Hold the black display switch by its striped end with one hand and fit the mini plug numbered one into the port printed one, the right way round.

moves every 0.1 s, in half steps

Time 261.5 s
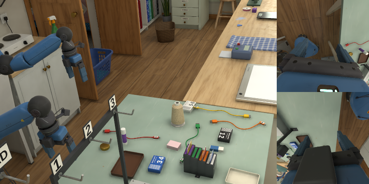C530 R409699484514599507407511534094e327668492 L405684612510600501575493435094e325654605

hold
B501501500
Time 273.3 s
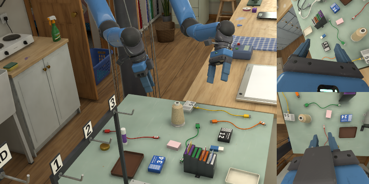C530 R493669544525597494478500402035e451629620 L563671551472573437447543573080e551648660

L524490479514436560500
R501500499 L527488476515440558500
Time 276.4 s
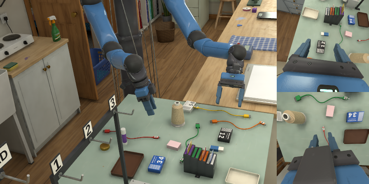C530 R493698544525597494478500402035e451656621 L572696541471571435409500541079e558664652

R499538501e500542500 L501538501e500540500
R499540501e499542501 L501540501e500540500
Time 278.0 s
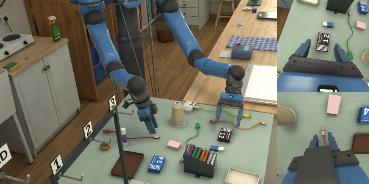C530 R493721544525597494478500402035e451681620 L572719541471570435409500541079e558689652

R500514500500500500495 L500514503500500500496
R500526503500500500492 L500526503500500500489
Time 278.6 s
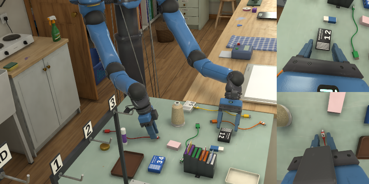C530 R494730544525597494478500403027e451684622 L572727542471571436409500541064e557690653

R500514503500500500500 L499514501
hold
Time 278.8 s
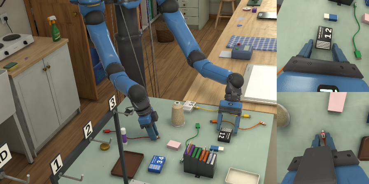C530 R494731544525597494477500403024e450684622 L572729542471571436409500541064e557690653

hold
R500502500500500500476 L500500500500500500460
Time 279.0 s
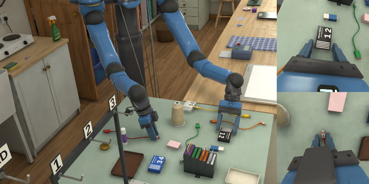C530 R494731544525597494477500403024e450684622 L572729542471571436409500541064e557691653

L500500500500500500460
L500500500500500500460
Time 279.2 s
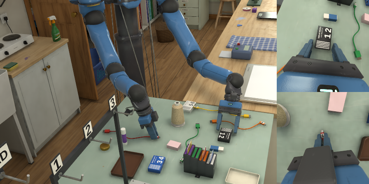C530 R494731544525597494477500403010e451684622 L572729542471571436409500541061e557691653

L500500500500500500460
L500500500500500500460
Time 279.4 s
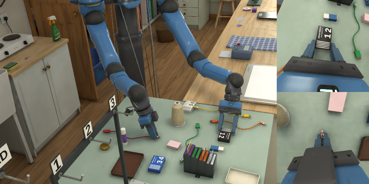C530 R494731544525597494477500403010e451684622 L572729542471571436409500541049e557691653

L500500500500500500490
L500500500500500500490
L500500500500500500490
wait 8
L500480500
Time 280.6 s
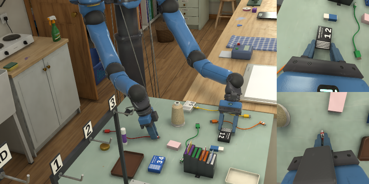C530 R494731544525597494477500403010e451684622 L572729542471571436409500541049e557691653

R500498500 L494460500
R500484500 L476442501500504500500
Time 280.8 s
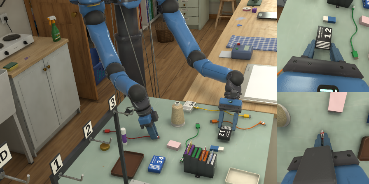C530 R494731544525597494477500403010e451684622 L572725542471571436409500541049e557691653

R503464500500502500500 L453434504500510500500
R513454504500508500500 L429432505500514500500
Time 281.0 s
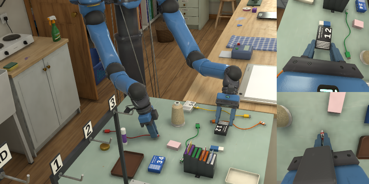C530 R494728544525597494477500403010e451684622 L567718542469571437410500544049e555691652

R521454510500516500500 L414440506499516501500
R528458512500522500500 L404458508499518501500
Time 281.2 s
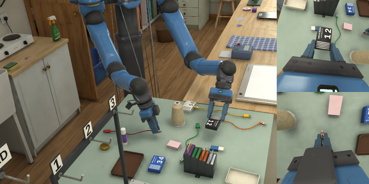C530 R496722545525597492471500404010e452683622 L557711543465571439413500549049e552691652

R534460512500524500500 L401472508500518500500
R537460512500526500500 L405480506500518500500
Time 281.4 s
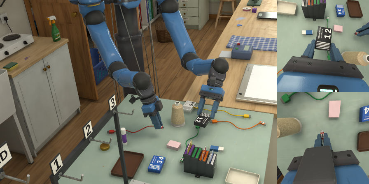C530 R499719546524597491464500407010e455683623 L549709544462571441416500554049e548692651

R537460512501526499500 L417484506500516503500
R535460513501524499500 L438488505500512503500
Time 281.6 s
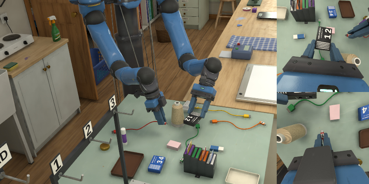C530 R504714548523597488453500412010e457682623 L537706544457571444420500560049e544693650

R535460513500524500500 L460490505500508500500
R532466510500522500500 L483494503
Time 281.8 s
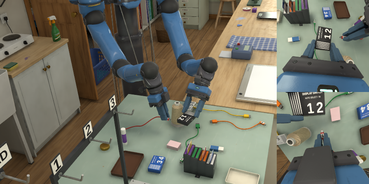C530 R508709549522596486445500417010e460680624 L532705545456571445422500563049e543693650

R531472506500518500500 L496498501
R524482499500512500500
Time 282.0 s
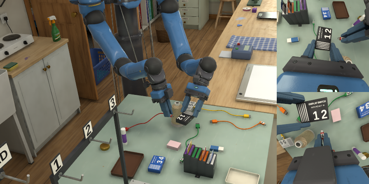C530 R511707550521597485440501420010e462678624 L531705545456571445422500563049e542693650

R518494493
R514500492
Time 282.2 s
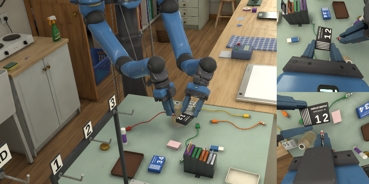C530 R514706549520597484437501422010e464676623 L532705545455571445422500563049e542693650

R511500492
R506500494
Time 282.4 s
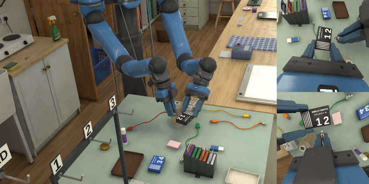C530 R515706548521597484437501422010e465675623 L531705545456571445422500563049e542693650

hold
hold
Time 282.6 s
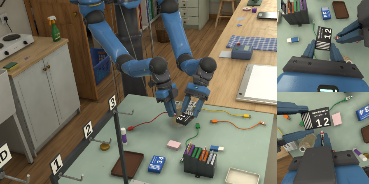C530 R515706548521597484437501422010e465674623 L531705545456571445422500563049e542693650

hold
hold
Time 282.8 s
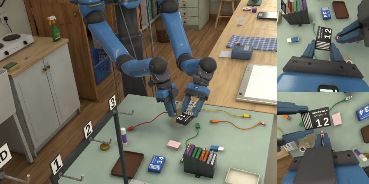C530 R515706548521597484437501422010e465674623 L531705545456571445422500563049e542693650

hold
hold
R504502501497502503500
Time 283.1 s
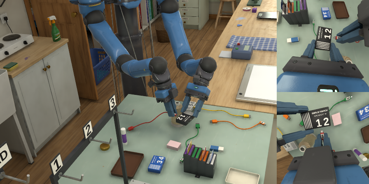C530 R515706548521597484437501422010e465674623 L531705545456571445422500563049e542693650

R507504501496502504500
R508504500
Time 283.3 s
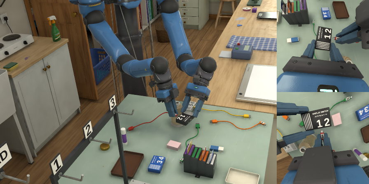C530 R516706548519597482437498423010e466674623 L531705545456571445422500563049e542693650

R507502499497500503500
R504500499
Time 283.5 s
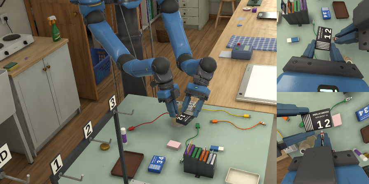C530 R517707547518597481437497423010e466674623 L532705545456571445422500563049e542693650

hold
hold
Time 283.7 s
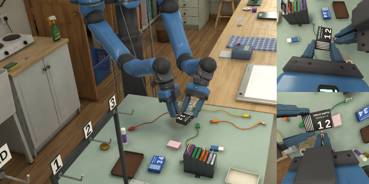C530 R517707547518597481437497423010e466674624 L532705545456571445422500563049e542693650

hold
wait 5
R499498501
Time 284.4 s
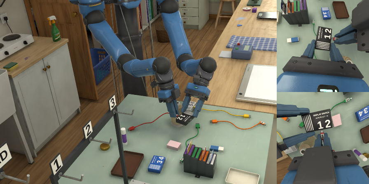C530 R517707547518597481437497423010e466674624 L531705545456571445422500563049e542693650

hold
hold
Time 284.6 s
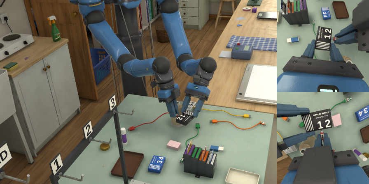C530 R517707547518597481437497423010e466674624 L531705545456571445422500563049e542693650

R500500500501500499500
R501500499
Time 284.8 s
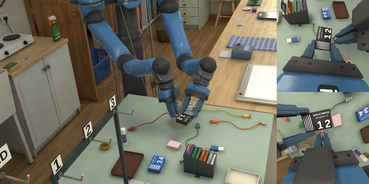C530 R517707547518597481437497423010e466674623 L531705545456571445422500563049e542693650

R503498497
R504498499
